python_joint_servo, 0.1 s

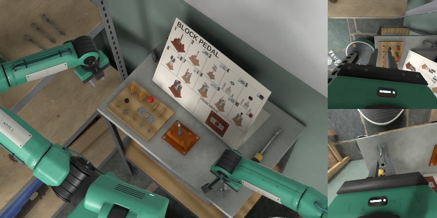R joints 102 26 -111 125 -90 71 -83, 414 -57 65, 0 0 -100, 0 100 0, 23. L joints 21 109 -22 123 105 -80 105, 389 496 183, 1 0 -100, 98 -18 1, 27. Torso joints 604. Base. Camera -24 -319 1857, 26 31 -91, 65 -75 -7
right.servo_j([1.781, 0.452, -1.937, 2.174, -1.568, 1.239, -1.457])
right.gripper.move(0.023)
left.servo_j([0.371, 1.906, -0.382, 2.146, 1.835, -1.397, 1.824])
left.gripper.move(0.027)
torso.move(0.604)
base.move(0.000, 0.000, 0.000)

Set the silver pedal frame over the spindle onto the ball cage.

right.servo_j([1.782, 0.452, -1.937, 2.173, -1.567, 1.240, -1.458])
right.gripper.move(0.000)
